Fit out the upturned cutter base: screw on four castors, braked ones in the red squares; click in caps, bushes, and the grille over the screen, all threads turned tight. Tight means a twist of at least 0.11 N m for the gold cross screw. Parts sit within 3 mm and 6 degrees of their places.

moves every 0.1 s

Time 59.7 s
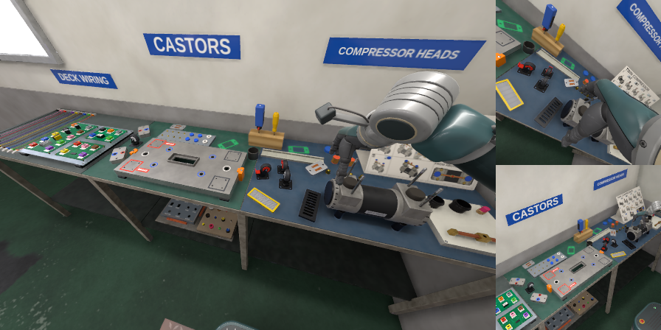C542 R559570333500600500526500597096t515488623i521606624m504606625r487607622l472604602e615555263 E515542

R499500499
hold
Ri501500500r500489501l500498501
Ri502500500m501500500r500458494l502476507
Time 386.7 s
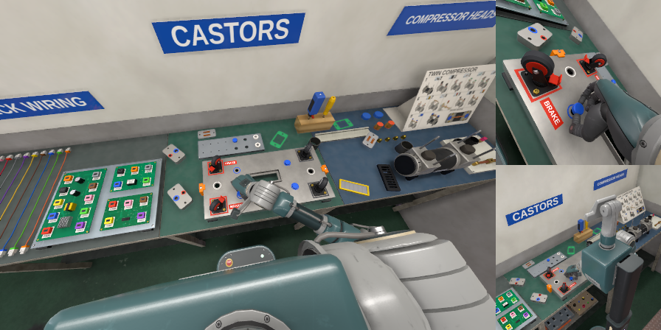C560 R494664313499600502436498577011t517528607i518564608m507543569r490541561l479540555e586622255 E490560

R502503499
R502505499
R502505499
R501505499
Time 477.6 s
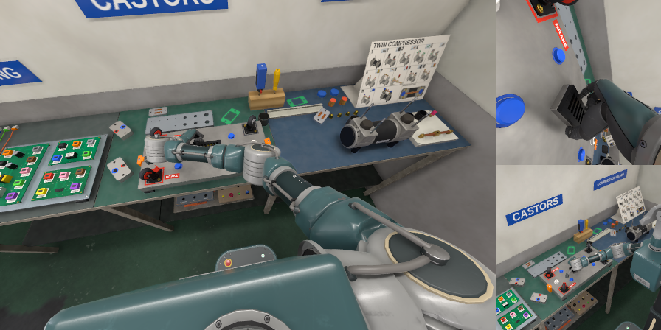C561 R451645356554583511482498598045t515506624i515588625m506543572r490541563l479540557e511596304 E490560

R505494500497500513500r500500502e520492514
R506493499497500516500e526493514
R507492499496500518500r500499501l501500501e529495512
R507493499496500519500r500499501e530500507
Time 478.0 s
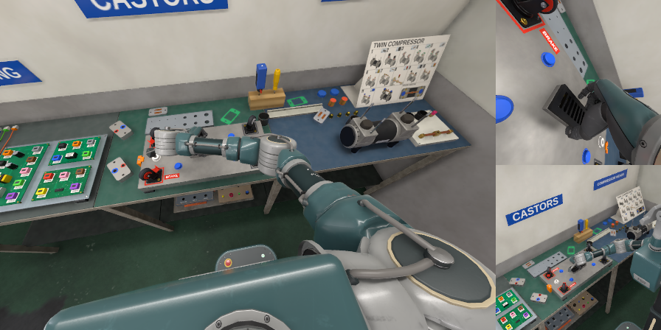C561 R452643356535593508483498598045t515506624i515588625m506544574r490541565l479539559e523594310 E490560

R507493499496500519500r500499501
R506494499496500518500
R506494499496500517500
R505494499497500515500
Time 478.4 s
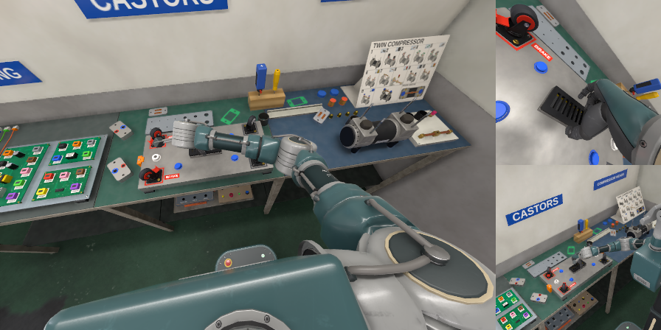C561 R453640356510599502483500598045t515506624i515588625m506544574r490540566l479539559e536597310 E490560

R504496499498500511500
R501498499499500506500
hold
hold
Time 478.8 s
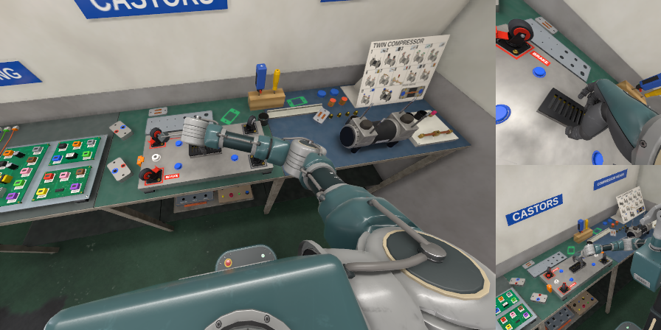C561 R454639356499600500483500599045t515506624i515588625m506544574r490540566l479539559e541599309 E490560

R500501498
R500501498t501506500i500494500
R500502498t501512500i500488500
R499503499t500512500i500487500
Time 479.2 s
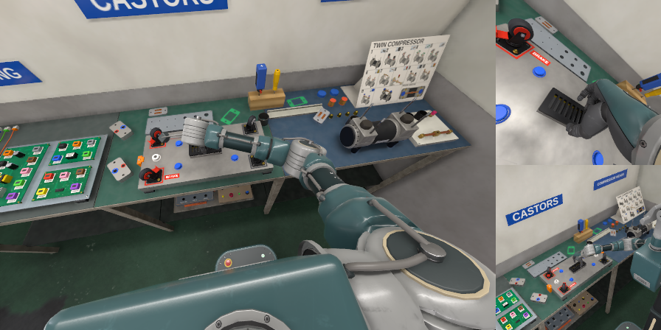C561 R454640356499600500483500599032t515514624i515579625m506544574r490540566l479539559e541599309 E490560

Rt500510500i500488500
R499502498t500509500i500495500
Rt500503500i500495500
R499502498t500502500
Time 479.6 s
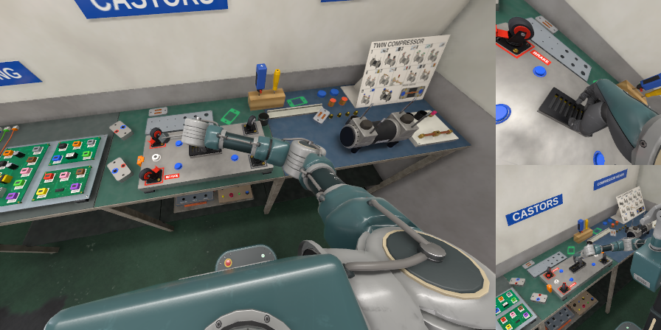C561 R454640356499600500483500599019t515523624i515570625m506544574r490540566l479539559e541599309 E490560

Rt500502500i500496500
R500502498t501514497i502486496m500500498r500501498l500500499
Rt500501500i500498500m500500501r500500501l500500501
Rt500498501i499504501m500500501r500500501
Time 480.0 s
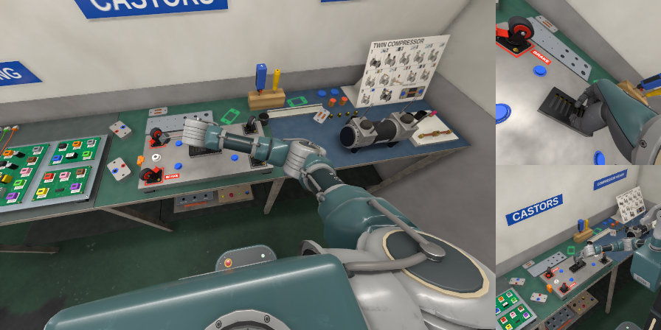C561 R454641356499600500483500599010t515529623i516563624m506544574r490540566l479539559e541599309 E490560

R499501499
R499502499
R499502498
R500504497
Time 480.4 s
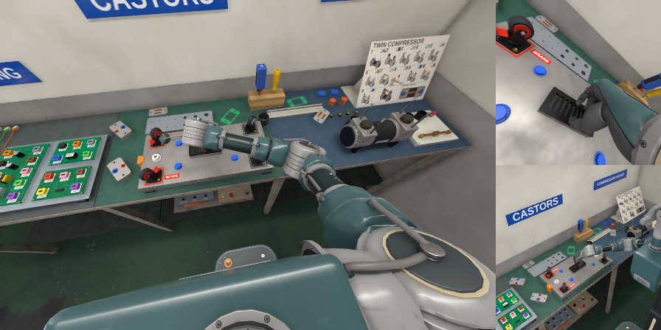C561 R454641356499600500483500599016t515525625i515568625m506544574r490540566l479539560e541599309 E490560

R500508496
R500512495i500501500
R501517494t500499500
R501520494
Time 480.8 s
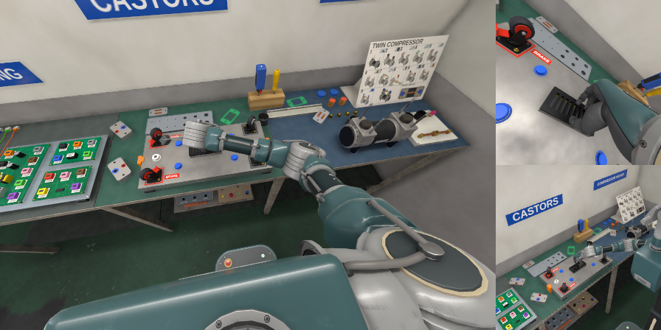C561 R453642357498600501483498599015t515527624i515570625m506544574r490540566l479539560e540600309 E490560

R501523494i500499500
R501524494t500496501
Rt501497501
Rt501503500i501493499m500500499r500500499l500500499
Rt502510498i502487497m500500497r500500497l500500497
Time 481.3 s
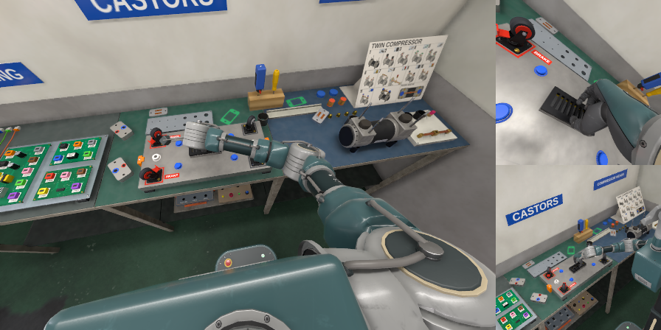C560 R453642357498600502483498598015t514527623i514571625m506544574r490540566l479539560e540601310 E490560

Rt502516496i503481495
R501522495t502513497i503484496l501500499
R501516497t502499501i501499500m500500501r500500501l501500501e498500501
R500506500t501483503i500518502m500500502r500500502l500500502
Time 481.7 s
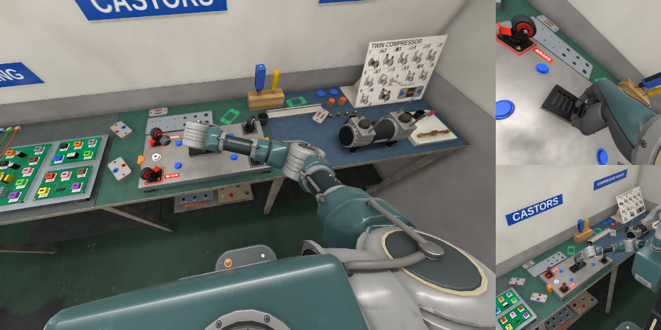C560 R453642357499600500483500599007t515531622i516562623m507544572r490540564l479539558e539600311 E490560

R500493502t500477503i499523502r500500502
R501479500t500475502i499524501m500500502
R502464500i499525500
R507459495t500496500i500505500
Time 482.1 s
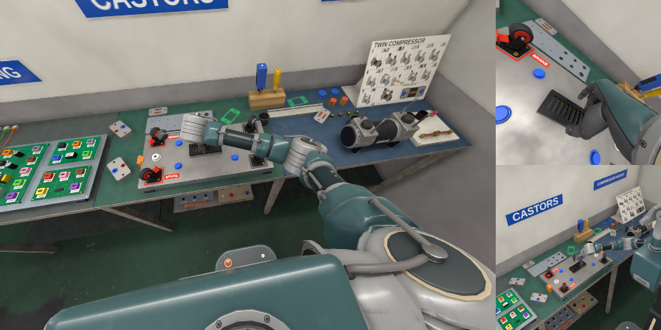C561 R454634356500600500483500599045t515506625i515589625m507544574r490540566l479539559e541597310 E490560

R513461491t500502500i500497500e508484509
R519465489
R523467487
R526468484
